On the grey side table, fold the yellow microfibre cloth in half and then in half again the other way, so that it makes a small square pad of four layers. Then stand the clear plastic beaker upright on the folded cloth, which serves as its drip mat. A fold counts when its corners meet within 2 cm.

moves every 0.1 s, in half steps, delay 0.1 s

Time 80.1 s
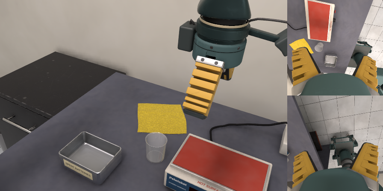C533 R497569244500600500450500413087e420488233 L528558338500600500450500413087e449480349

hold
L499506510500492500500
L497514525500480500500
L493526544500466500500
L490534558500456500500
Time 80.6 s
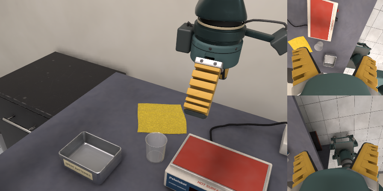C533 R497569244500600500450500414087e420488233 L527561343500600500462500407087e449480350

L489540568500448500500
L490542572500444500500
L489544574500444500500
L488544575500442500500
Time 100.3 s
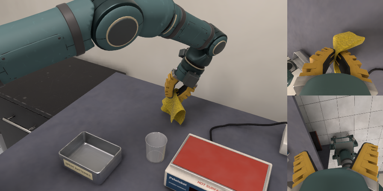C533 R497569244500600500450500414087e420488233 L526612420457590500590543499002e486537368

hold
hold
hold
hold
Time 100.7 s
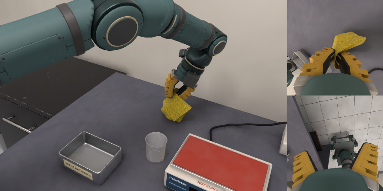C533 R497569244500600500450500414087e420488233 L526612420457590500590543499002e486537368

hold
hold
hold
hold
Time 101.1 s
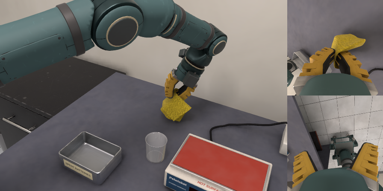C533 R497569244500600500450500414087e420488233 L526612420457590500590543499002e486537368

hold
hold
hold
hold
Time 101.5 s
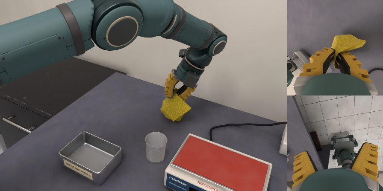C533 R497569244500600500450500414087e420488233 L526612420457590500590543499002e486537368

hold
hold
hold
hold
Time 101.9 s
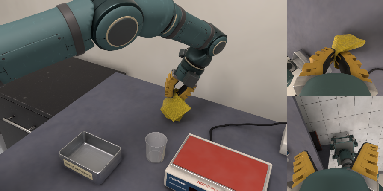C533 R497569244500600500450500414087e420488233 L526612420457590500590543499002e486537368

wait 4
Le507504487
Le511508480
Le514512477
L500502500e513514479
Le510512479
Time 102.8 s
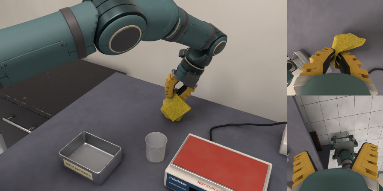C533 R497569244500600500450500414087e420488233 L526612420457590500590543499002e489539364

L500500500500500497500e510506482
L500500500500500489500e503484483
L500504500500500477500
L500506500500500466500
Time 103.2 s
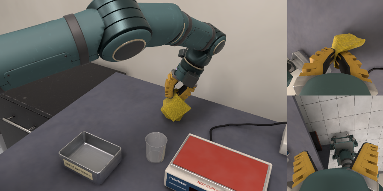C533 R497569244500600500450500414087e420488233 L526612420462593500593538499002e490537361

L501506499500500458500
L501506499498500453500
L500508500500500452500
L496512501500500452500
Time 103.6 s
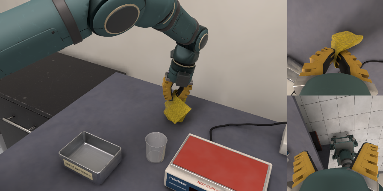C533 R497569244500600500450500414087e420488233 L526614420492600500600508499002e484522361

L494516500498500451500
L490518501498500451500
L484520501498500451500
L477520500498500453500
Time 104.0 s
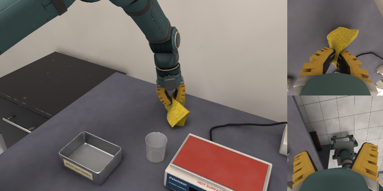C533 R497569244500600500450500414087e420488233 L525617420523597500597477499002e477514367

L472520500498500456500
L470518502498500459500e430498574
L469518503500500460500
L467520502500500460500
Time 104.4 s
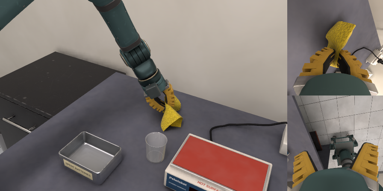C533 R497569244500600500450500414087e420488233 L518622419555584499584445500002e458511386

L465520502500502463500
L463518503500500466500
L465516504500500469500
L465514502500500475500
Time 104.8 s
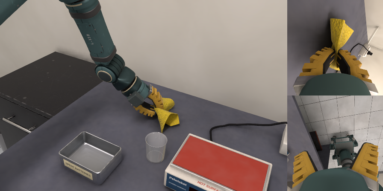C533 R497569244500600500450500414087e420488233 L511625420574567499567426500002e452516394

L467512502500500480500
L477508500500500486500
hold
hold
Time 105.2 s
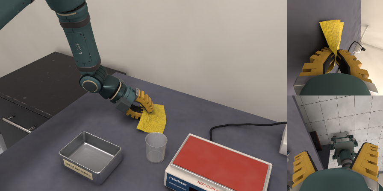C533 R497569244500600500450500414087e420488233 L505628420582557500557418500002e450520397

hold
L500496500500500500522
L500492500
L497490500
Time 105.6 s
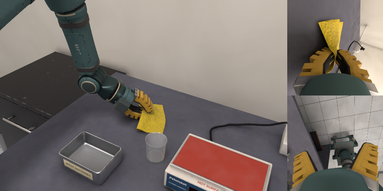C533 R497569244500600500450500414087e420488233 L505627420582557499557418500012e450519397

L492492500500500503516
L479494502500500506500
L470492502500500508504
L466486500500500514500
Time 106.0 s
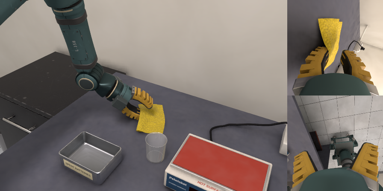C533 R497569245500600500450500414087e420488233 L502625420580560499560420500035e449516396

L466478500500500523505
L479468499500502531500
L493458499500502537505
L501454499500500540500
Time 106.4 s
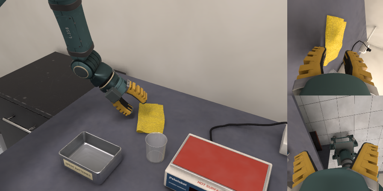C533 R497569244500600500450500414087e420488233 L497619420566575499575434499048e447505389

L504456501500500537500
L504464501502500530500
L501474501502500521500
L501486501500500511500
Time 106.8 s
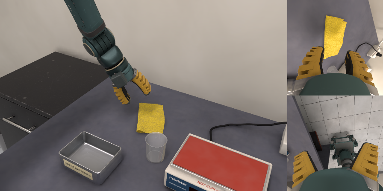C533 R497569244500600500450500414087e420488233 L497611420549587500587451499048e449498381

L501494501500500506503
hold
hold
hold
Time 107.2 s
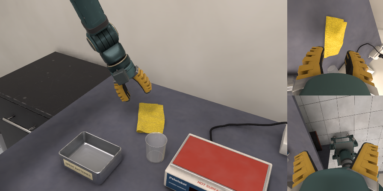C533 R497569244500600500450500414087e420488233 L498610420547588500588453499048e449497380

L500502500500500500503
L500502500500500500503
hold
hold
hold
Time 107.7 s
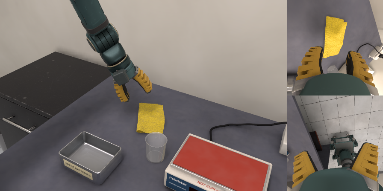C533 R497569244500600500450500414087e420488233 L498610420547588500588453499052e449497380

L506512503500500508500
L516526507499500521506
L530544510499500535500
L538554515502500547504
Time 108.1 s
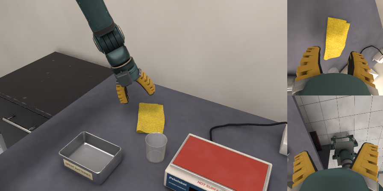C533 R497569244500600500450500414087e419488233 L500615421534594499594466499060e457502379

L540556517502500549500
L534552517503500545500
L523546511503500534500
L514538506503498520500
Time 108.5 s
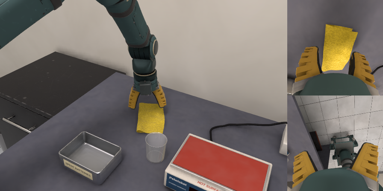C533 R497569245500600500450500414087e419488233 L507626424503600500600497499065e476518372

L506534503
L500530500500500503497
L499520501
L500504500
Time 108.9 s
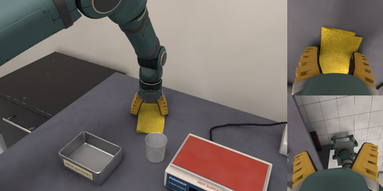C533 R497569244500600500450500414087e419488233 L508632425500600500600500499065e479524372

L500502500500500500500
hold
L499502499499500501494
hold
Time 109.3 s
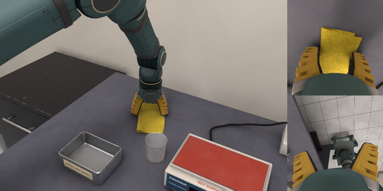C533 R497569244500600500450500414087e420488233 L508631425500600500600500499059e479524372

hold
L500504500500500500494
hold
L499504499
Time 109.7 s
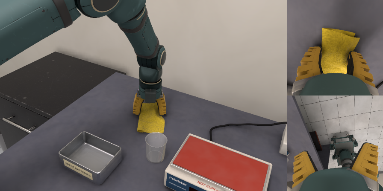C533 R497569244500600500450500414087e420488233 L508631425501600500600499499055e479523372

hold
hold
L496504499500500503496
L493504499500500503509
L493498499
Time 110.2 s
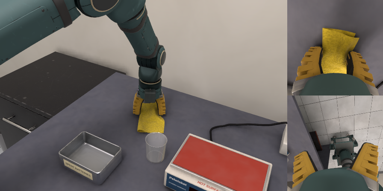C533 R497569244500600500450500414087e420488233 L508631425500600500600500499053e479523372

L493494499499500501495
L496490499
L496490499
L494496500
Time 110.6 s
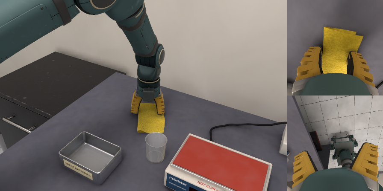C533 R497569244500600500450500414087e420488233 L506630425500600500600500499056e478522372

L493504501
L493508501
L496510499
hold
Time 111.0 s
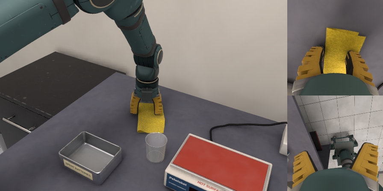C533 R497569244500600500450500414087e420488233 L505631425500600500600500499050e478522372

hold
hold
L500500500500500492500
L497500500500500486492
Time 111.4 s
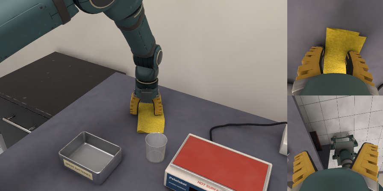C533 R497569244500600500450500414087e420488233 L505631425502600500600498499050e477521373

L492498500500500486500
L489498500500500492486
L489498500500500494500
L489500500499500496481
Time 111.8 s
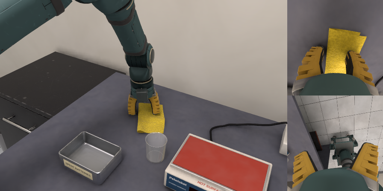C533 R497569244500600500450500414087e420488233 L503631425509600500600491499041e473518376

L490500501499500496500
L493500501500500497494
L492500500501500496500
L492500500500500494493
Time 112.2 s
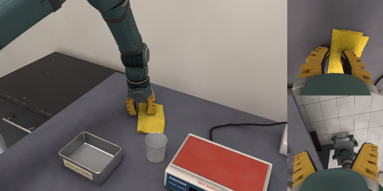C533 R497569244500600500450500414087e420488233 L501631425512599500599488499028e471517377

L493500501500500494500
L494502500500500494500
hold
hold
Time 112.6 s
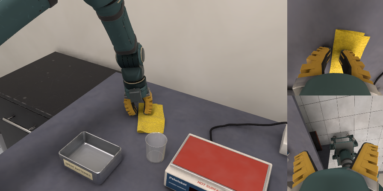C533 R497569244500600500450500414087e420488233 L500631425516599500599484499022e469515379

hold
L500496500500508503500
L500490500500518508503
L500484500503530514500
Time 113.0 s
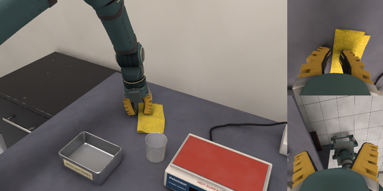C533 R497569244500600500450500414087e420488233 L500630425513599499599487493023e469515378

L501480499504540518507
L503482497504550518500
L507486496503556514504
L508492494501556507500
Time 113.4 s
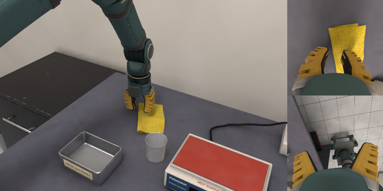C533 R497569244500600500450500414087e419488233 L501626424501600500592499460037e472515375

L513496493501558501503
L513498493501560501500
L514500491500560500504
L514502491500560500500
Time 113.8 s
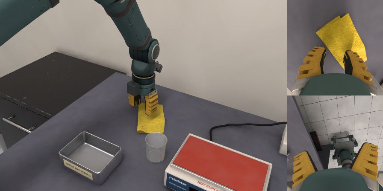C533 R497569244500600500450500414087e420488233 L503626423500600500566500425047e471515376

L513502490500558500503
L513502490500560500500
L514502491500560500503
L513502493500554500500
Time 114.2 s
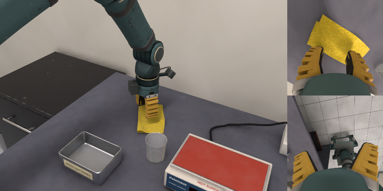C533 R497569244500600500450500414087e420488233 L506626421500600500528500404056e470515377

L510504493500550500500
L508510494500536500500
L508516494500524500500
L503522497
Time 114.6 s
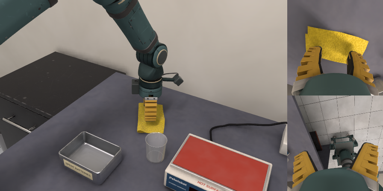C533 R497569244500600500450500414087e420488233 L508628420500600500501500400056e470516378

L501526499500504500496
L500518500
hold
L500502500500500500504
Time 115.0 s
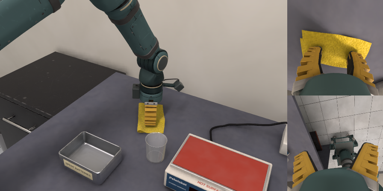C533 R497569244500600500450500414087e420488233 L508631419500600500499500400055e471518379

hold
L500504500500498500490
L500502500500498500494
hold
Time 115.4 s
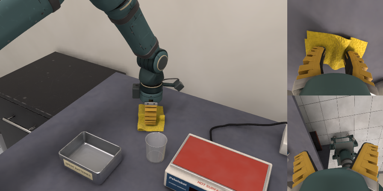C533 R497569244500600500450500414087e420488233 L508631419500600500499500400044e470518379

L500504500500500500497
hold
hold
hold
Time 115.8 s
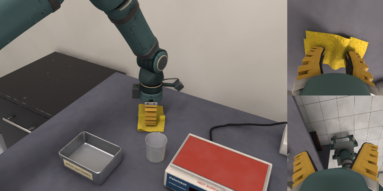C533 R497569244500600500450500414087e420488233 L509631419500600500499500400042e470518379

L499504499500500500490
L499504499500500500490
L500504500500500500508
hold
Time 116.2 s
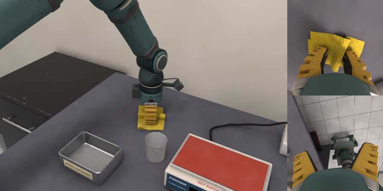C533 R497569244500600500450500414087e420488233 L508631419501600500499500400034e470518379

hold
hold
hold
hold
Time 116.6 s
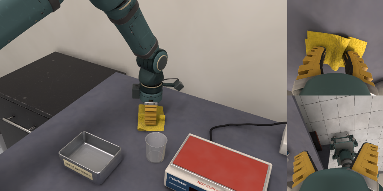C533 R497569244500600500450500414087e420488233 L509631419501600500499500400043e470518379

hold
L499504499499500501493
hold
hold
L500504500501500501504
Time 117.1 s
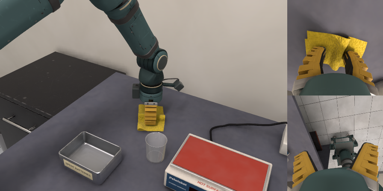C533 R497569244500600500450500414087e420488233 L508631419500600500499500400044e470518379

hold
hold
L499504501
L499504501500500500504
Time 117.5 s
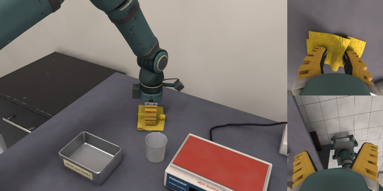C533 R497569244500600500450500414087e420488233 L508631419500600500499500400039e471518379

L500504500500500500504
hold
hold
hold
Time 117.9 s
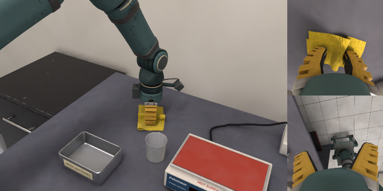C533 R497569244500600500450500414087e420488233 L508631419500600500499500400036e470518379

hold
L500504500500498500504
hold
hold
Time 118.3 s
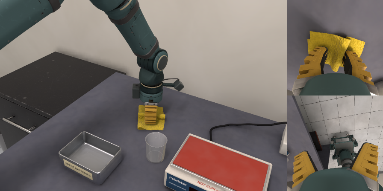C533 R497569244500600500450500414087e420488233 L509631419500600500499500400036e470518379

hold
hold
hold
L499504499500500500492
hold
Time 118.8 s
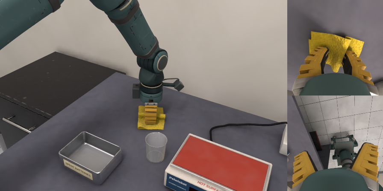C533 R497569244500600500450500414087e420488233 L509631419500600500499500400028e470518379

L499504501500500500490
L499504501499500501490
L500502500499500501505
hold
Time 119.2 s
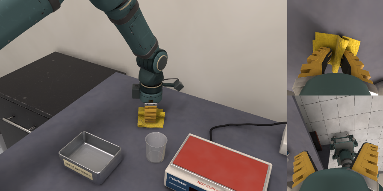C533 R497569244500600500450500414087e420488233 L508631419500600500499500400017e470518379

hold
hold
L500504500
L500504500500500500490
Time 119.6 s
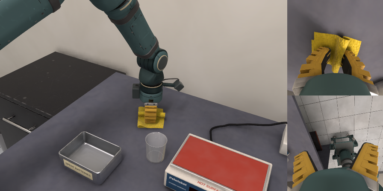C533 R497569244500600500450500414087e420488233 L508631419500600500499500400024e470518379

L500504500500500500490
L500504500500500500490
L500504500500500500490
hold
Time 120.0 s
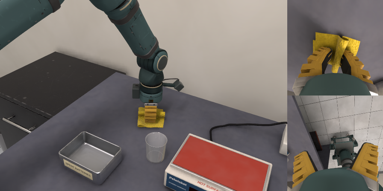C533 R497569244500600500450500414087e420488233 L508631419500600500499500400016e470518379

hold
hold
L500504500500500500505
L499504499500500500490
L499504499500500500493
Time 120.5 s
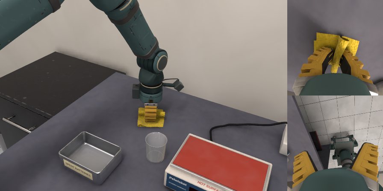C533 R497569244500600500450500414087e420488233 L508631419500600500499500400012e470518379

L500504500500500500493
hold
hold
hold
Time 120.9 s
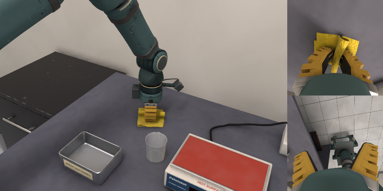C533 R497569244500600500450500414087e420488233 L508631419501600500499500400011e470518380

L500504500
hold
hold
L500494500
L499482499
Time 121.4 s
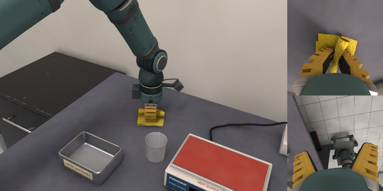C533 R497569244500600500450500414087e420488233 L508631419501600500499500400004e470518380

L500470500504500501500
L500460500510500501500
L501450501514498500500
L500448503520498500500
